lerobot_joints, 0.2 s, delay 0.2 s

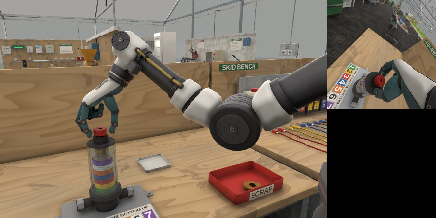R joints 47 7 80 29 -96 -34, 617 -212 215, 0 -1 -100, 76 65 -1, 42, tips 15 18 124, 24 75 126, 6 76 125, -10 40 66, -21 39 59. Torso joints 413. Base. Camera 227 232 413, 41 -88 -24, -91 -41 -1
{"j1.pos": 46.6, "j2.pos": 6.5, "j3.pos": 79.5, "j4.pos": 28.6, "j5.pos": -96.0, "j6.pos": -33.6, "grip.pos": 44, "thumb_x.pos": 14.7, "thumb_y.pos": 18.1, "thumb_z.pos": 123.9, "index_x.pos": 23.9, "index_y.pos": 75.2, "index_z.pos": 125.5, "middle_x.pos": 6.1, "middle_y.pos": 75.6, "middle_z.pos": 125.2, "ring_x.pos": -9.8, "ring_y.pos": 40.2, "ring_z.pos": 65.8, "little_x.pos": -21.3, "little_y.pos": 39.4, "little_z.pos": 59.1, "t1.pos": 412.8, "forward.pos": 0.0, "left.pos": 0.0, "turn_left.pos": 0.0}

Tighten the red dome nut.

{"j1.pos": 61.2, "j2.pos": 8.9, "j3.pos": 53.2, "j4.pos": 42.8, "j5.pos": -105.6, "j6.pos": -70.8, "grip.pos": 44, "thumb_x.pos": 14.6, "thumb_y.pos": 18.2, "thumb_z.pos": 123.9, "index_x.pos": 23.9, "index_y.pos": 75.0, "index_z.pos": 125.5, "middle_x.pos": 6.9, "middle_y.pos": 75.3, "middle_z.pos": 125.1, "ring_x.pos": -9.9, "ring_y.pos": 40.1, "ring_z.pos": 65.4, "little_x.pos": -21.2, "little_y.pos": 39.0, "little_z.pos": 58.7, "t1.pos": 412.8, "forward.pos": 0.0, "left.pos": 0.0, "turn_left.pos": 0.0}
